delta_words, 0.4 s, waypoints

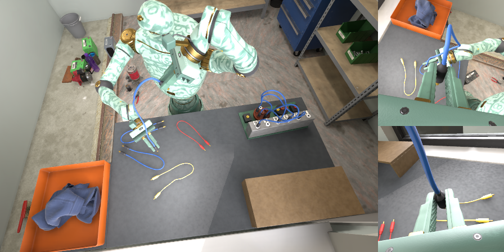R -216 816 307, 59 38 -71, -77 0 -64, 14. L -105 438 370, -69 71 -16, -23 0 97, 14. Base. Camera 1028, -6 89 45, 100 7 0

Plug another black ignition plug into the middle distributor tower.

R left 6 up 27 away 1 tipaway 2 cw 2 tipleft 1 close 14 L left 4 down 45 near 2 tipaway 0 close 14 B500500500
